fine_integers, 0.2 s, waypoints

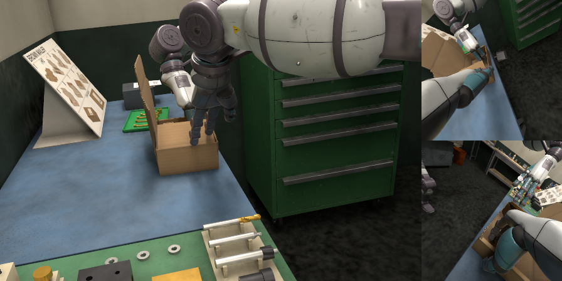R 863 -140 876, 1 -7 -100, -23 97 -7, 48, tips 23 19 154, 31 87 155, 6 88 155. L 815 160 948, -7 25 -97, -26 93 26, 31, tips 72 -128 92, 38 -178 119, 1 -181 135. Base. Camera 882 824 1243, -6 -92 -38, -99 10 -9
86271,-14036,87568,-3593,31157,-1170,4794,2290,1937,15401,3055,8703,15483,593,8839,15467,81459,16033,94829,4176,-30548,-4030,3137,7237,-12767,9178,3789,-17789,11866,91,-18098,13457,0,0,0

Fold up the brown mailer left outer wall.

86332,-13845,86201,-3633,31102,-1367,3109,2175,3499,15144,2948,7929,15338,583,8434,15363,81113,17543,96310,3743,-30561,-4009,3879,7226,-12772,9177,3751,-17705,11944,947,-20129,10893,9,-3,-4
